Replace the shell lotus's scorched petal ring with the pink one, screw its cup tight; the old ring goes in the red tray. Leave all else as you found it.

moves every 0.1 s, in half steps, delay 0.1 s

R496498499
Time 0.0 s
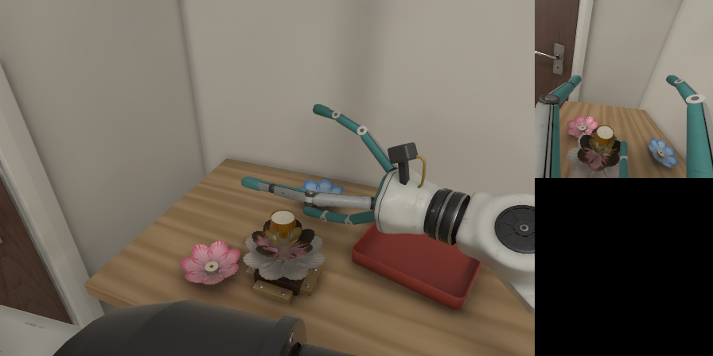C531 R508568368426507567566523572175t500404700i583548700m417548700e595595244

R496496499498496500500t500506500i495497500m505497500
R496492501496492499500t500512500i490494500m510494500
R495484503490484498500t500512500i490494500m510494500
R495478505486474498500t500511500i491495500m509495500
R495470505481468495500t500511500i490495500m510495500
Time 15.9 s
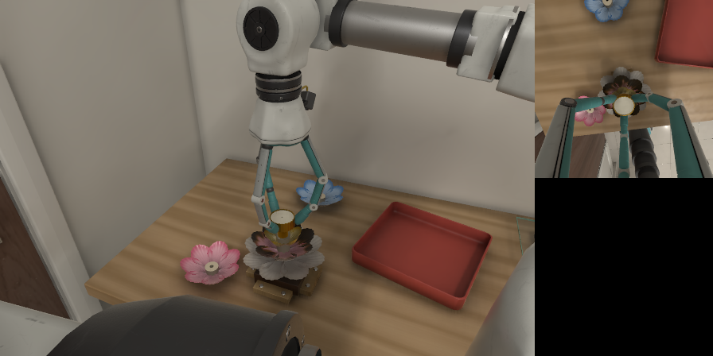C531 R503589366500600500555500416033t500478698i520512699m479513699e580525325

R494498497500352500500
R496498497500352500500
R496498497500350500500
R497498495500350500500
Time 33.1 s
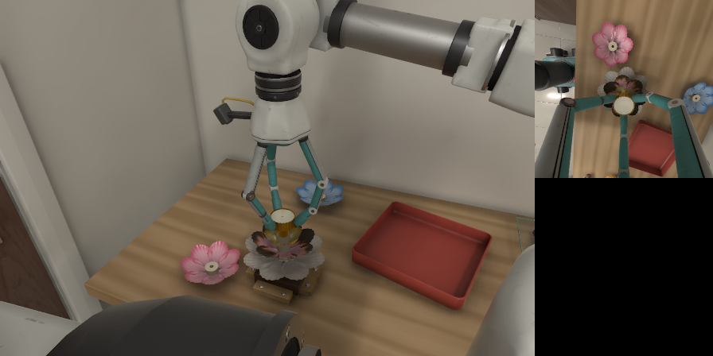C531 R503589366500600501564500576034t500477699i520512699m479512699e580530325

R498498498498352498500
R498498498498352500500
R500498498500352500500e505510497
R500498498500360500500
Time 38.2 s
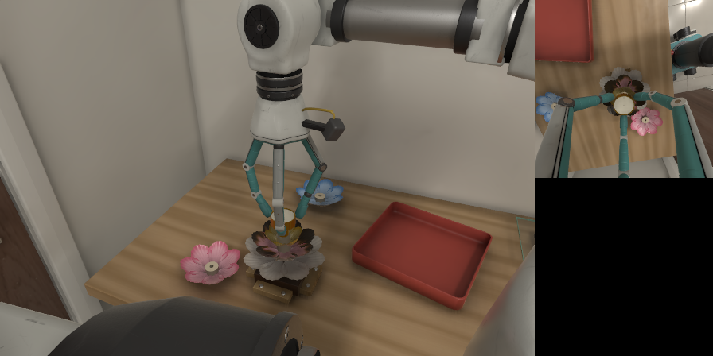C531 R503589366500600500408500461041t500474700i523514699m477513699e581519323

Rt500506500i501500500m500501500
Rt500507498i493496498m508496498
Rt500514495i482490493m520489493
Rt500521492i472483489m529483488
Ri472483488
R496496497500474500500t500521493i472484489
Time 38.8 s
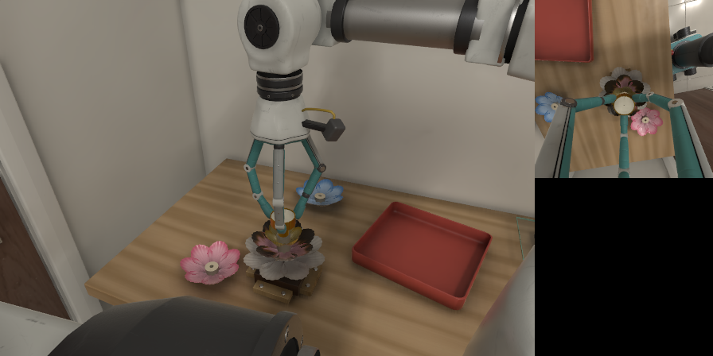C531 R503589366500600500408500461034t500477699i520512699m480512699e581519323

R496496497500432500500
R496496499500392498500m528484489
R496496499500370498500i473483489
R496496499500362498500
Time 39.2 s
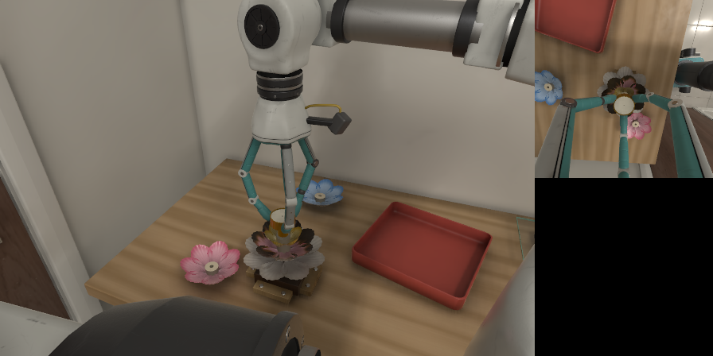C531 R503589366500600500429500430033t500478699i520513699m479511699e581520323

R496496499500360500500
R496496497500360500500e502512500
R496496497500360500500
R496496497500360500500m529485489
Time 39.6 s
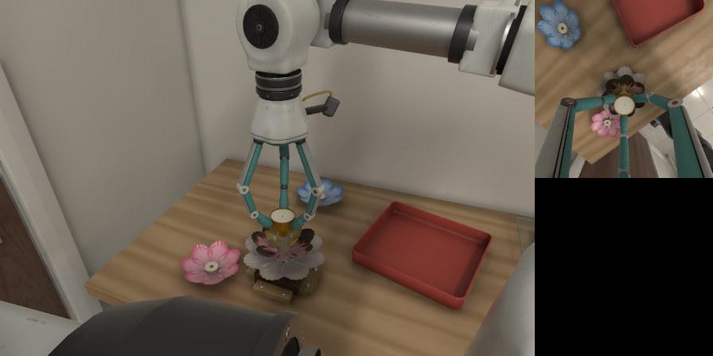C531 R503589366500600500498500400033t500478699i520513699m479511699e580523324

R496496497500358500500
R496496499500358500500
R496496497500358500500
R496496497500360500500
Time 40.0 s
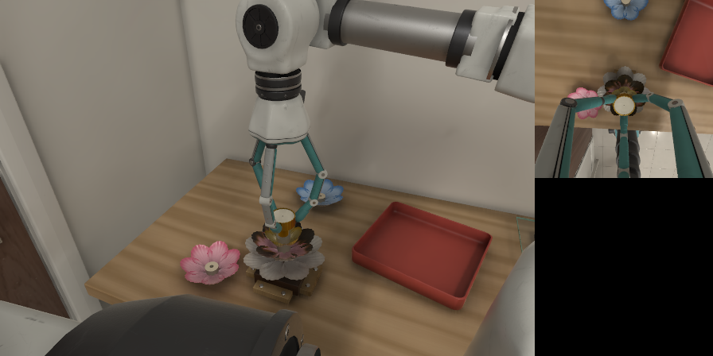C531 R503589366500600500570500428033t500478699i520513699m480512699e580525325

R496496497500360500500e502512500
R496496497500360500500
R496496497500360500500
R496496497500360500500
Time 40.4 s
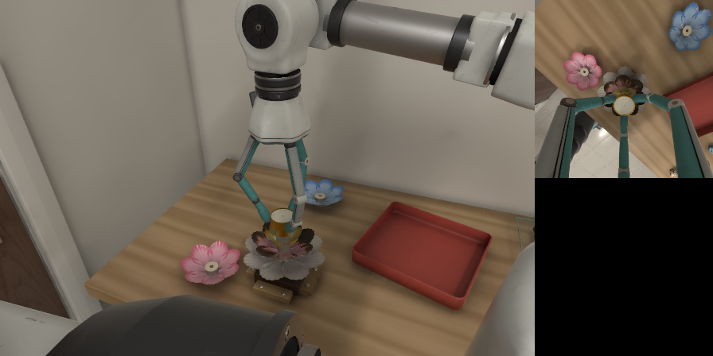C531 R503589366500600500600500498033t500478699i520513699m480512699e580527325

R496496497500358500500
R496496497500358500500e504512499
R499496496500358500500t500520494i473482489m529486489
R499496496500360500500
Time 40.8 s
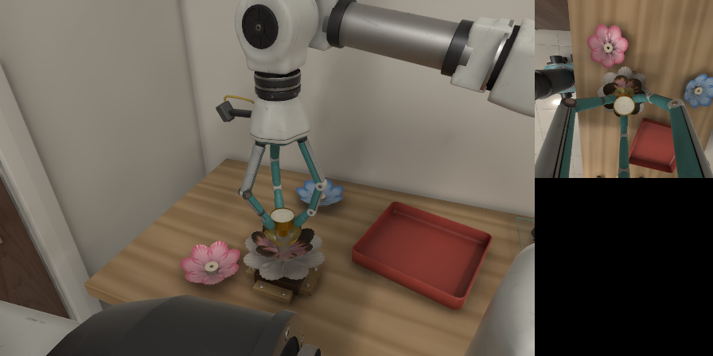C531 R503589366500600500572500569033t500478699i520513699m480512699e580530325

R498496498500360500500
R498496498500360500500
R498496500500360498500e502508498
R498496498500358498500
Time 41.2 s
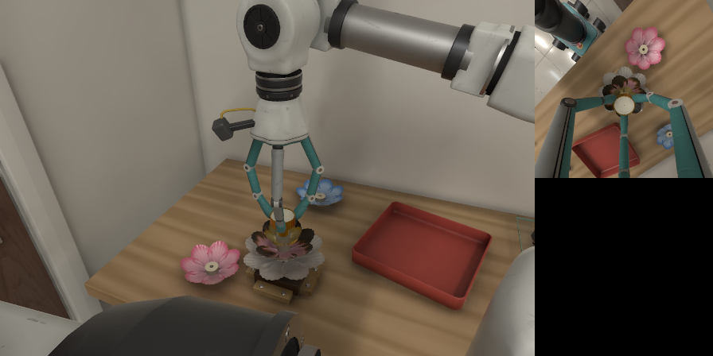C531 R503589365500600500503500600033t500478699i520513699m480512699e580531326

R498496498498360498500
R498494498498386500500
R498492500498428500500
R498490500
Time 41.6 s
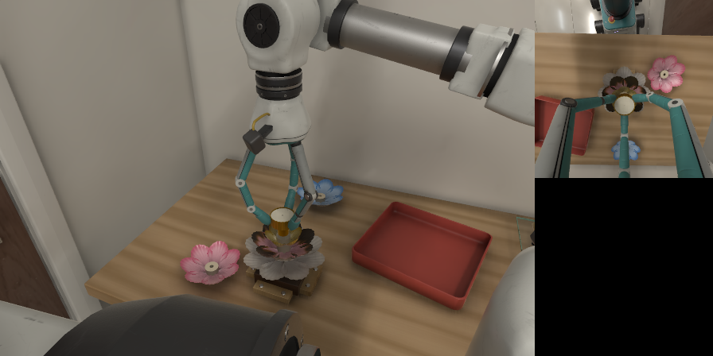C531 R503588366500600500437500578033t500478699i520512699m480513699e580533326

R496488497
R496488497
hold
hold
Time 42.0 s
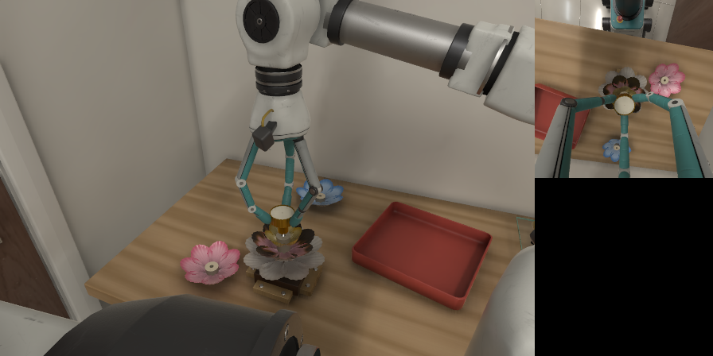C531 R503587365500600500430500572033t500478699i520512699m480513699e580532326

hold
R498494500
R498484500
R501472496502500500500
R517464483512504502500t500519494i472484489m528484489
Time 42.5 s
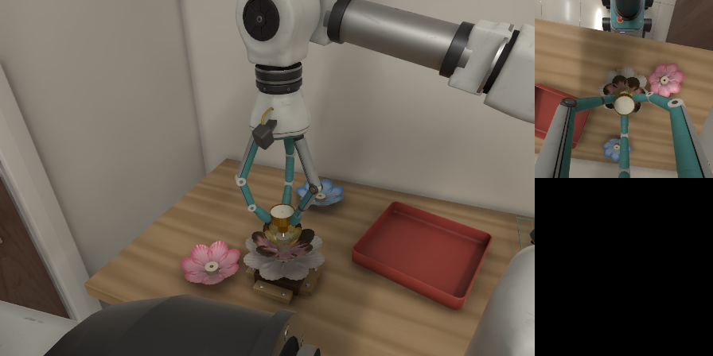C531 R503586365500600500430500572033t500478699i520512699m480513699e580532326

R539466464522510502500
R564482446532516503500
R582502433538520502500i471484488e605504382
R594524425532526501500e608516366
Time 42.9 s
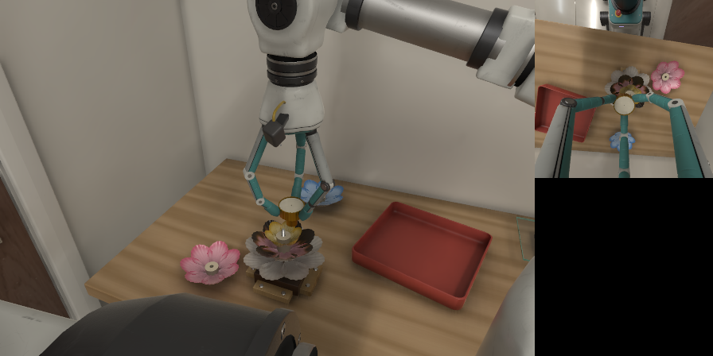C531 R508581362499600509433493574033t500478699i520512699m480512699e587530319

R599540421522528502500e597524360
R593560429504530503500
R585576439488530502500
R566590458473528504500
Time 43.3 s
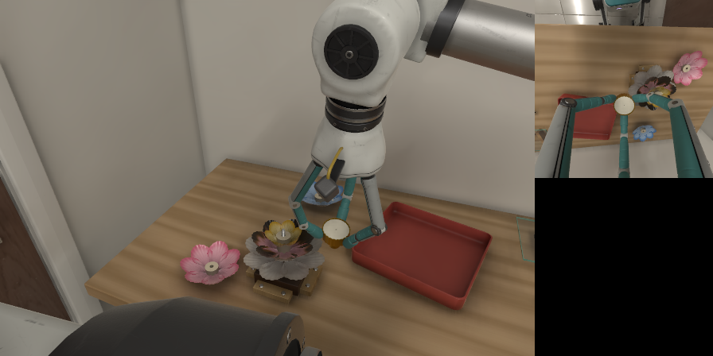C531 R524587351501597524445480581033t500478699i520513699m480512699e602533298

R547594473464524506500
R527592486464518506500
R513582494471514505500
R505564497
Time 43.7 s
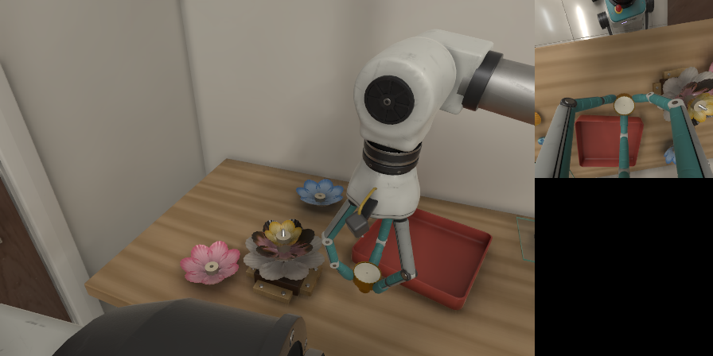C531 R533602344500600508458493590033t500478699i520513699m480512699e606541290

R500544498t500514496i478487492m522489492
R498524498t500505499i492496498m508496498
Rt500499500i501500500m499500500
Rt500499500i501501500m499501500
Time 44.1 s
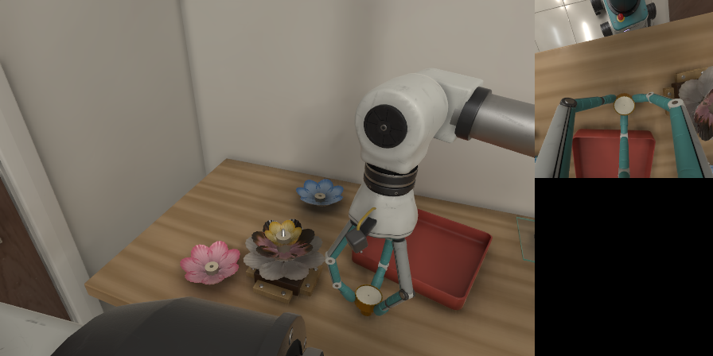C531 R534611344499600500461499592034t500477699i520513699m480512699e606545291

Rt500498500i501501500m499501500
Rt500498500i501501500m499501500
Rt500495500i505502500m495503500
Rt500494500i505502500m495503500
Rm496502500
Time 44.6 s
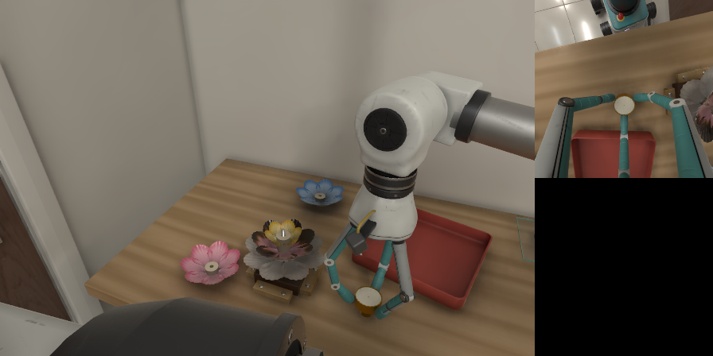C531 R534612344499600501461499592042t500473699i524515699m476514699e606545291

hold
Rt500499500i501500500m499500500
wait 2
R498480500t500494500i505503500m495503500
R496462499502502500500t500492500i507504500m493504500
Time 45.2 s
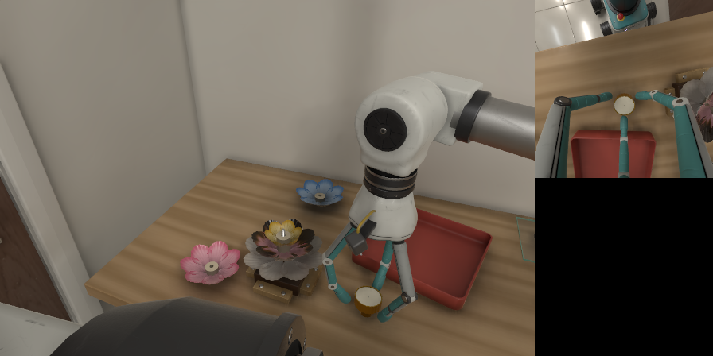C531 R534612344499600501461499592052t500468699i528516699m472516699e606545291

R494442499508508499500
R490432500517518497500e508466487
R483430503525526498500
R474434508529532499500
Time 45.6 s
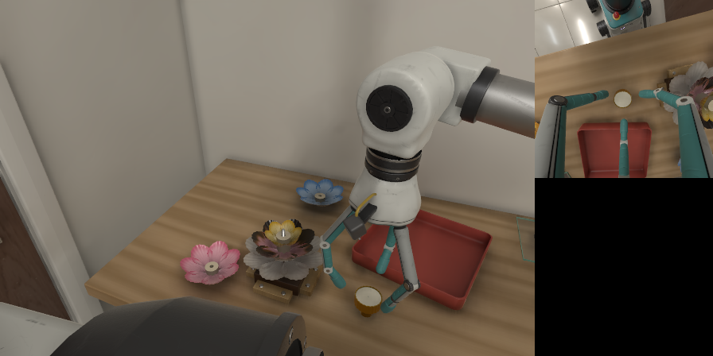C531 R534603344499600506466494594067t500460699i534520699m466520699e606542290

R463440514528534501500
R456446523526536504500
R447456527521538508500
R441462535516540511500
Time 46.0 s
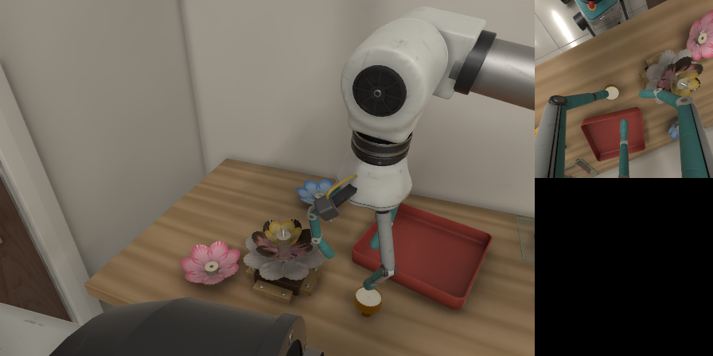C531 R528594348501598521485479597067t500460699i534520699m466520699e605537292

R439470538508542514500
R436474542500542514500
R436478544492542513500
R436482544484540511500e449490575
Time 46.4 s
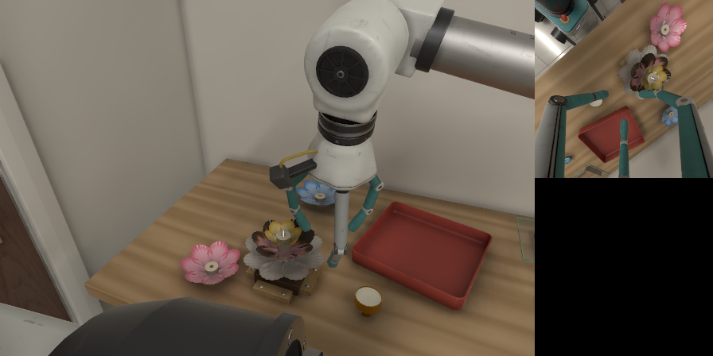C531 R519589355500597525509475596067t500460699i534520699m466520699e600535302

R437486546478538508500e443488575
R440490545475536506500
R442496543473532504500
R447504538475528502500
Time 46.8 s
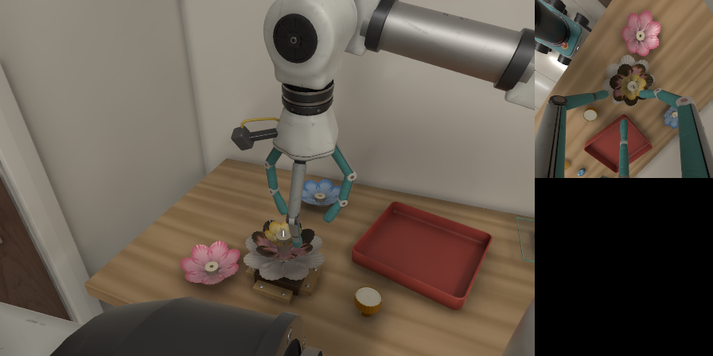C531 R509587362500599513530488594067t500460699i534520699m466520699e590533316

R461514528480522501500
R473518518486516500500
R486514508
R493508503496504499500
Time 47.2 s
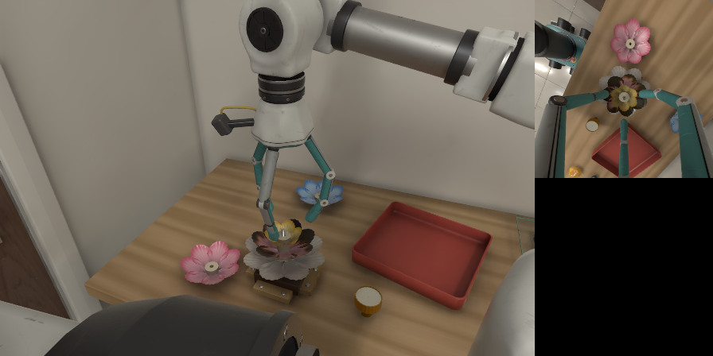C531 R503589366500600501542499591067t500460699i534520699m466520699e581533325

hold
hold
hold
hold
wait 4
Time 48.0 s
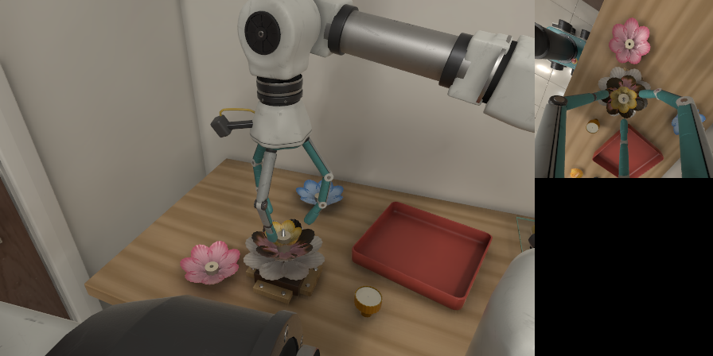C531 R503590366500600500543500590067t500460699i534520699m466520699e580534326

R496512497500498500500
R496524497500496500500
R496530497
R496526497
R496516497
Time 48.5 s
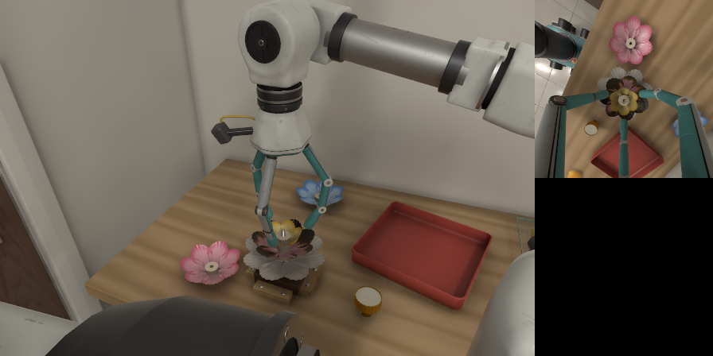C531 R503593366500600500541500591067t500460699i534520699m466520699e581536326

hold
hold
Rt500502500i498499500m502498500
Rt500504500i496498500m504497500
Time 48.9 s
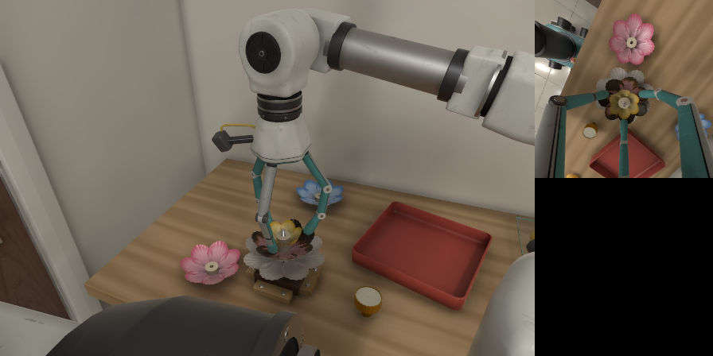C531 R503596366500600500541500591067t500460699i534520699m466520699e581537326

hold
Rt500504500i496497500m504498500
Rt500504500i496497500m504498500
Rt500504500i496498500m504498500
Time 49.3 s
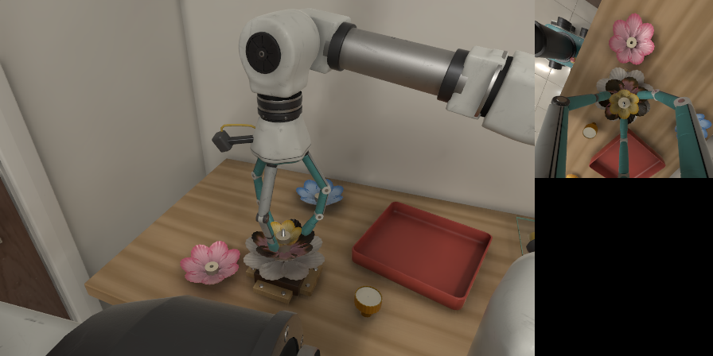C531 R503596366500600500541500591057t500465699i530517699m470517699e581537326

Rt500500501i498499499m502499499
Rt500499500
Ri499500500
Rm501500500
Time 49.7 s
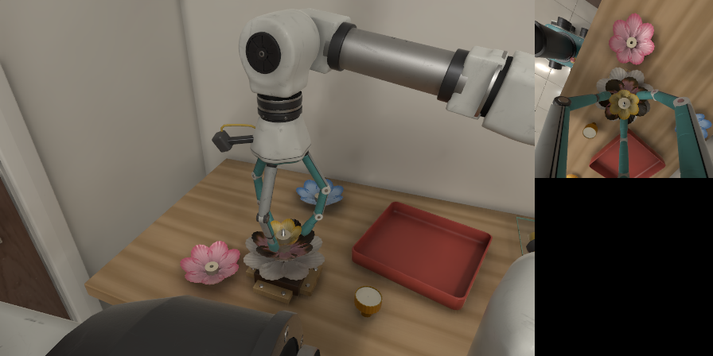C531 R503596366500600500541500591055t500465700i529517699m471517699e581537326

hold
hold
R498478500
R498458500
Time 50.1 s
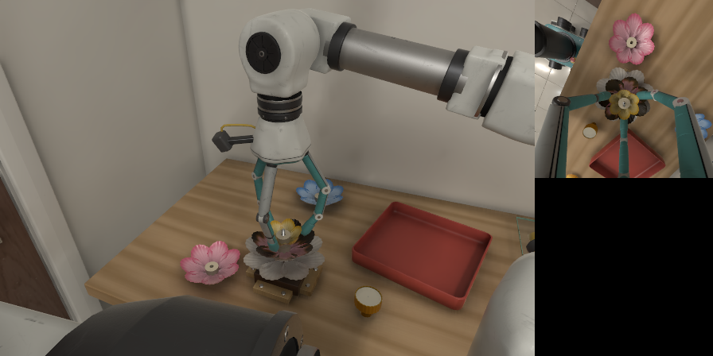C531 R503596366500600500541500591055t500465699i529517700m471517699e581537326

R498434500
R494424501502500500500t500501500i499499499m501499500e496446497
R484432522512500502500e497438495
R469452550524500504500i499499500e492444499
